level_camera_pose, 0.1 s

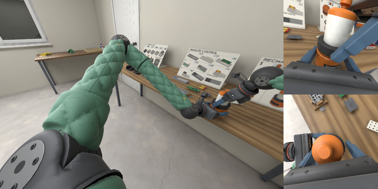R 442 342 442, -16 89 42, 93 0 36, 94. L 438 383 443, 95 17 27, 27 0 -96, 83. Base. Camera 425, 0 54 84, 100 1 0
R611586361484589542593500536094 L610596361595517527527500404083 B500500500

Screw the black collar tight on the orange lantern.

R611586361470589534576500565094 L610596361595517527527500404073
